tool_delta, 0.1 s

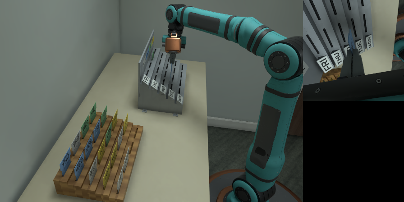R 126 571 1160, -2 99 -14, 99 0 -15, 0. Base. Camera 812, 2 58 82, 100 -4 0

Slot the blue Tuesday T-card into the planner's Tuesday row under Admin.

R563513522500501500501 B500500500
